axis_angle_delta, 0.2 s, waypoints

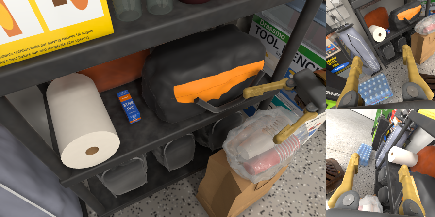R 234 -492 315, 76 57 -31, 63 -77 13, 100. L 375 114 260, 43 -88 -18, -90 -42 -9, 100. Camera 320 -163 696, 24 -58 -78, -94 -33 -4

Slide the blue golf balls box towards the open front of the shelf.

right position: 0.0 0.0 -2.6; rotation: 0.40 -0.88 0.25 0.1
left position: -0.1 0.0 -2.7; rotation: -0.21 -0.82 0.53 0.1
